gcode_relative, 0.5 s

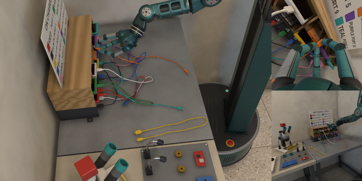R 576 171 165, 92 21 -34, 36 -81 47, 13, tips 0 -9 152, 22 13 155, -9 5 154. Base. Camera 245 1081 1058, 13 -61 -78, -99 -14 -6

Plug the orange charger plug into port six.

G91 G1 X8.6 Y2.1 Z8.6 A0.0 B0.0 C0.0 S0.5
